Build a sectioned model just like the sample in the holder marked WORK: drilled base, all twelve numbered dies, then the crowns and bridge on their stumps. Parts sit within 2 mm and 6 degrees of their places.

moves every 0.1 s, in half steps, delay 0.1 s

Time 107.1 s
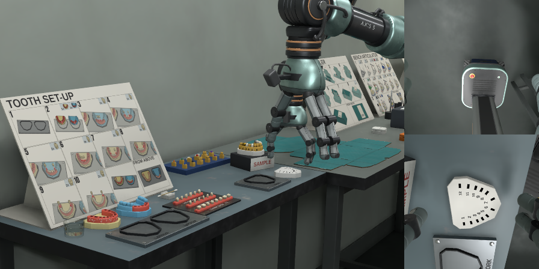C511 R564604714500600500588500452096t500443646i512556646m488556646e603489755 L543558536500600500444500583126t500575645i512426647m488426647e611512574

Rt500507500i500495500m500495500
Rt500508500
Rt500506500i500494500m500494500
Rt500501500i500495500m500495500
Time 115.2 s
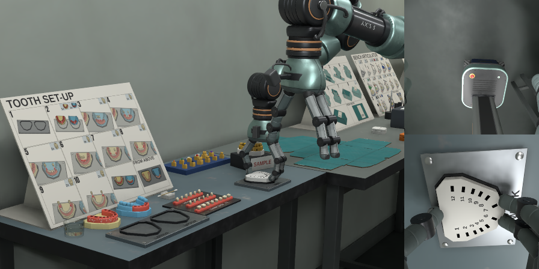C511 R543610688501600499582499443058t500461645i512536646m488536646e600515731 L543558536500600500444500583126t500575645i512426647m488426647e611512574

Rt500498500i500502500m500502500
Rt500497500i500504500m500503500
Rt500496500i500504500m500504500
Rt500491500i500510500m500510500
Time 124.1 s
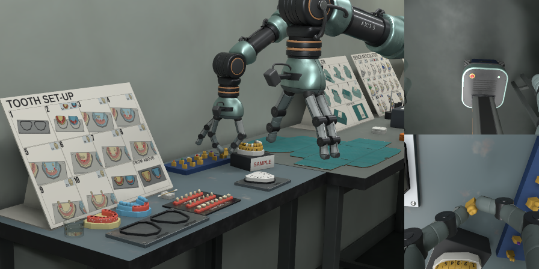C511 R522599708500600500404500527048t500488644i512512645m488594635e578499747 L543558536500600500444500583126t500575645i512426647m488426647e612512574

R553494408500404500500
R551498413499408498500
R542502429499426498500
R532508448500446500500
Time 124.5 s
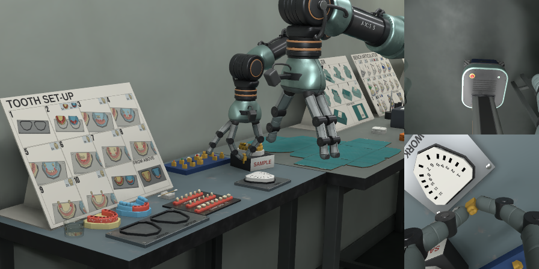C511 R532599690501600500407501464048t500488644i512512645m488594635e589511737 L543558536500600500444500583126t500575645i512426647m488426647e612512574

R517510472500470500500
R508512488500486500500
R504520499
R503528501
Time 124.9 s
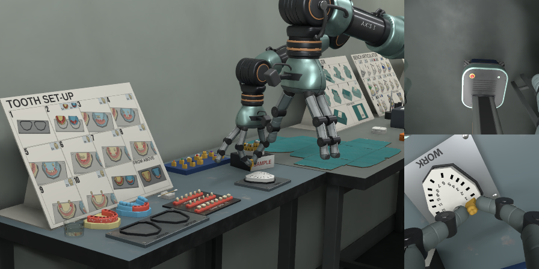C511 R534602686501600500413501450048t500488644i512512645m488594635e593515732 L543558536500600500444500583126t500575645i512426647m488426647e611512574

R503518501
hold
hold
R502500499502500499500
R502500499501500497500
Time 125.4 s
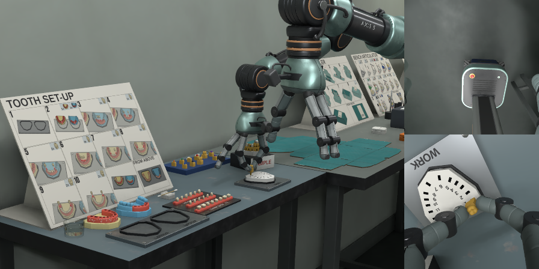C511 R534605686501600500413501451048t500488644i512512645m488594635e593516730 L543558536500600500444500583126t500575645i512426647m488426647e612512574

R502500499501500497500
hold
R502502499
R502502499
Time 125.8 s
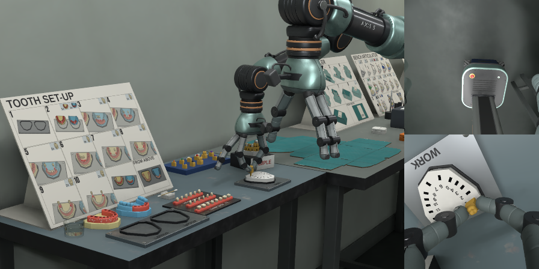C511 R534605686502600501413502451048t500488644i512512645m488594635e593517729 L543558536500600500444500583126t500575645i512426647m488426647e612512574

R502504499
R502508499
R502508499
R502506499
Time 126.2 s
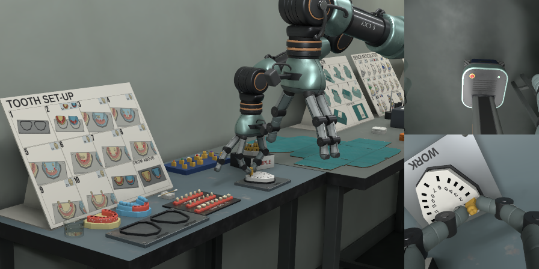C511 R534607686502600501413502451048t500488644i512512645m488594635e593517728 L543558536500600500444500583126t500575645i512426647m488426647e612512574

hold
hold
R503498501
hold
Rt500499500i500501500m500502499
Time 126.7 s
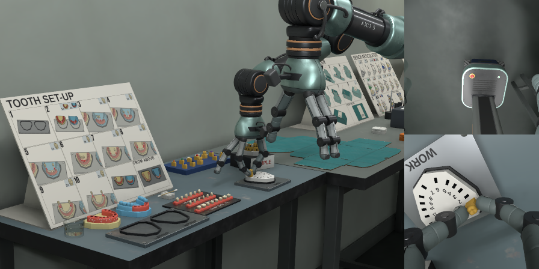C511 R534608686502600501413502451048t500488644i512512645m488594635e593518728 L543558536500600500444500583126t500575645i512426647m488426647e612512574

hold
Ri500501500m500502499
Rt500499500i500501500m500502498
Rt500499500m500503498
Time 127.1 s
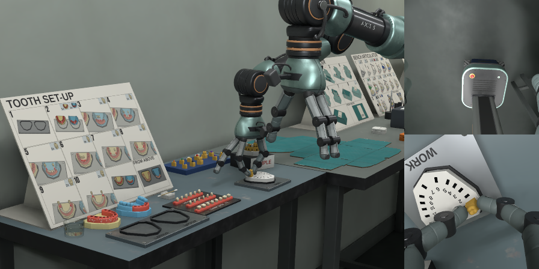C511 R534608686502600501413502451051t500487645i512514645m488596634e593518728 L543558536500600500444500583126t500575645i512426647m488426647e612512574

Rt500499500i500501500
Rt500498500i500502500m500501499
Ri500503501m500502499
Rt500498500
Rt500498500
Rt500498501m500501499
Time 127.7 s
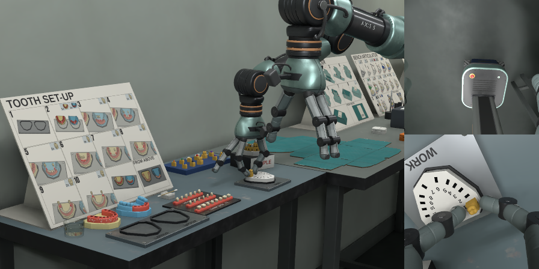C511 R534608686502600501413502451059t500483645i512517646m488601630e593518728 L543558536500600500444500583126t500575645i512426647m488426647e612512574

Rt500498500
Rt500498500
R502496499t500498500m500501498
R502484499m500502498
R503470501m500501499
R504468500m500499501
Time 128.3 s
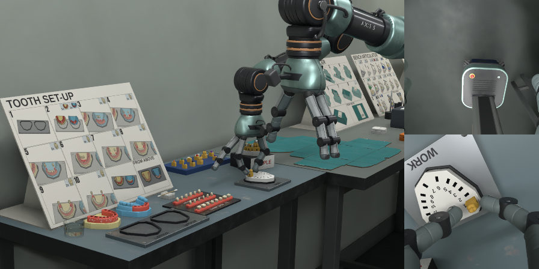C511 R534605686502600501413502451062t500481645i512517646m488603628e593516729 L543558536500600500444500583126t500575645i512426647m488426647e612512574

R503472501500502500500m500499501
R496480508500508500500
R488486519500518500500
R473490542500540500500
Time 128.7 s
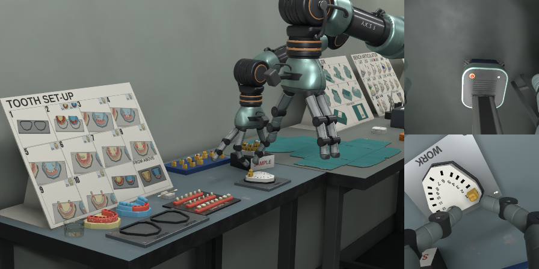C511 R533601688502600501410502456061t500481645i512517646m488602629e590513734 L543558536500600500444500583126t500575645i512426647m488426647e612512574

R461494566501560502500
R448498584499576503500
R440500595499588503500
R440500597498590501500
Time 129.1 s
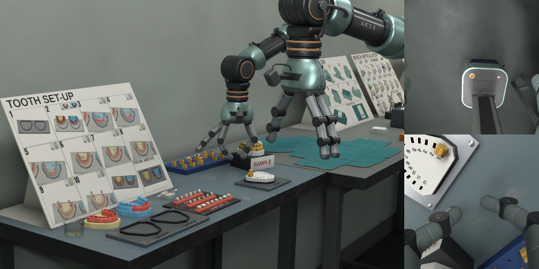C511 R522600705502600500400501507061t500481645i512517646m488602629e579503743 L543557536500600500444500583126t500575645i512426647m488426647e612512574

R438500598501592502500
R443500592501588502500
R446500589501584502500
R449500581501576502500
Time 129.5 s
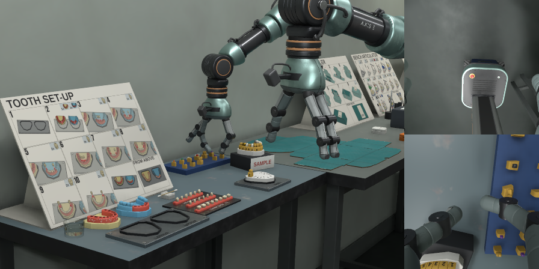C511 R509601725501600499426501567061t500481645i512517646m488602629e570496746 L543558536500600500444500583126t500575645i512426647m488426647e612512574

R458502569501564502500
R465506556501552502500
R475508541503538501500
R489506521503522501500
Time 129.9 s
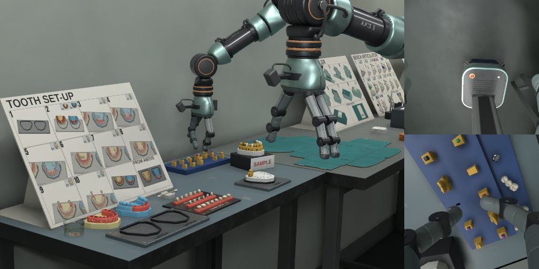C511 R501603738501600499458501591061t500481645i512517646m488602629e565497743 L543557536500600500444500583126t500575645i512426647m488426647e612512574

R497502510
R503500501501502502500
hold
hold
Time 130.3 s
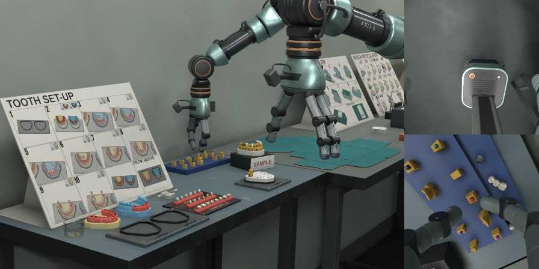C511 R500603739500600500462500593061t500481645i512517646m488602629e565498743 L543558536500600500444500583126t500575645i512426647m488426647e612512574

hold
R502510499
R502520499
R502524499
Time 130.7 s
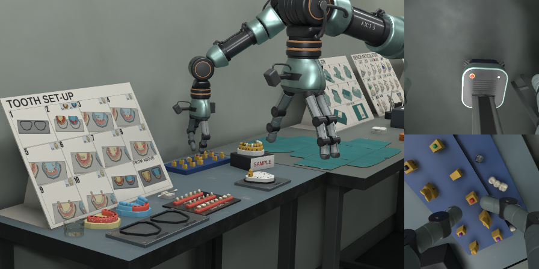C511 R500606739500600500462500592061t500481645i512517646m488602629e565500740 L543558536500600500444500583126t500575645i512426647m488426647e612512574

R502518499
R504514500
R504508499
hold
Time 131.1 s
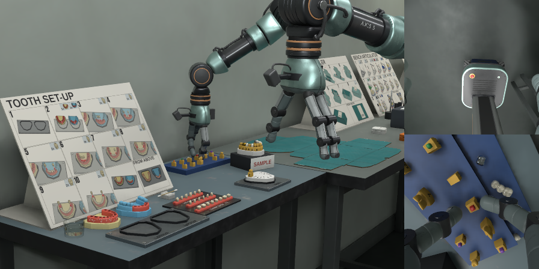C511 R500610739500600500462500592061t500481645i512517646m488602629e564503737 L543558536500600500444500583126t500575645i512426647m488426647e612512574

R502498499
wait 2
Rt500502500i500497499
hold
Rt500502500
Rt500502500i500497499
Rt500502500
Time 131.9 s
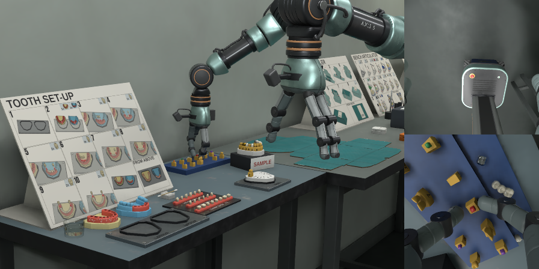C511 R500610739500600500462500592058t500484645i512514645m488602629e564503737 L543558536500600500444500583126t500575645i512426647m488426647e612512574

Rt500503500i500497499
Rt500503499
Rt500503499i500498499
Rt500503499i500497499
